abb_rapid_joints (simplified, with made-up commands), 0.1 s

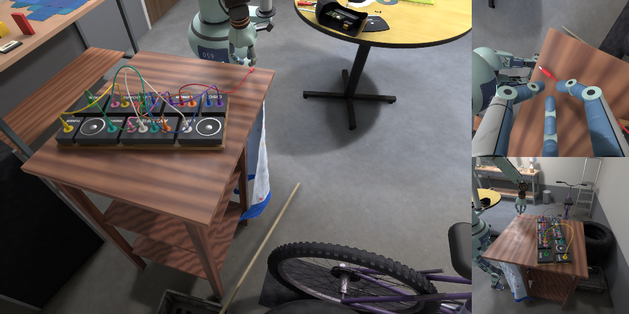R joints -30 15 116 7 51 36, 289 228 933, -24 6 -97, 96 -17 -24, 21, tips 0 -19 146, 16 9 147, -16 9 147. Torso joints 244. Base. Camera 1146 456 1478, -60 -21 -77, -27 96 -5
MoveAbsJ [-30.5,15.3,116.2,6.7,50.7,35.9], v10, fine, tool0;
g_MoveTo 21.1;
Set_thumb [0.0,-18.7,146.5];
Set_index [16.3,9.4,146.6];
Set_middle [-15.6,9.2,146.6];
Set_torso [244.0];
Set_base [0.0,0.0,0.0];

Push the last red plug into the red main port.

MoveAbsJ [-30.0,17.8,115.8,8.1,50.4,37.9], v150, fine, tool0;
g_MoveTo 21.4;
Set_index [16.6,9.7,146.3];
Set_middle [-15.7,9.2,146.7];
Set_base [-0.2,-0.1,0.0];
